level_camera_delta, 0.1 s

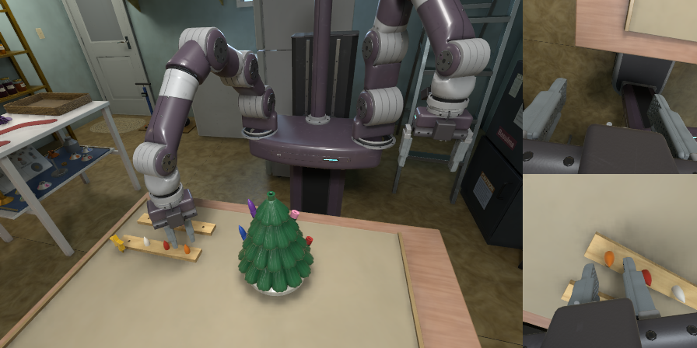R -227 479 449, 0 100 -1, -91 0 -42, 30. L 358 349 526, -1 100 0, -95 -1 30, 94. Base. Camera 1404, -4 56 83, 100 7 0

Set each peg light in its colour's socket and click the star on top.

R501506501 L500500500
